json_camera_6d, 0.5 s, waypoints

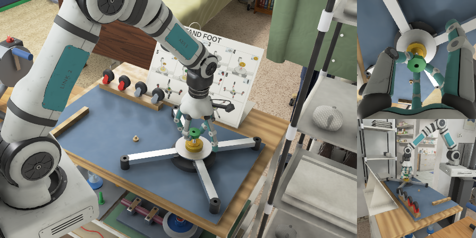R 49 41 1218, -6 78 63, -91 21 -35, 36, tips 0 -25 145, 89 -29 145, 15 21 146, -15 22 146, -93 -30 143. Base. Camera 908, 5 -78 -62
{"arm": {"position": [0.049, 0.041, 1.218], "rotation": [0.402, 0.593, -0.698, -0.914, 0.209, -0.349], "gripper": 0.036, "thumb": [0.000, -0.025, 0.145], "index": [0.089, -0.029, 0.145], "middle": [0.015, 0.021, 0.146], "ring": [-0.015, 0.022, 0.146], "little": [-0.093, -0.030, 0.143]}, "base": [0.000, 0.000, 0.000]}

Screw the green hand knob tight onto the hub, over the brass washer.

{"arm": {"position": [0.052, 0.045, 1.220], "rotation": [0.428, 0.581, -0.692, -0.902, 0.231, -0.364], "gripper": 0.021, "thumb": [0.000, 0.001, 0.129], "index": [0.089, -0.028, 0.146], "middle": [0.002, 0.000, 0.133], "ring": [-0.001, 0.000, 0.132], "little": [-0.089, -0.029, 0.146]}, "base": [0.000, 0.000, 0.000]}
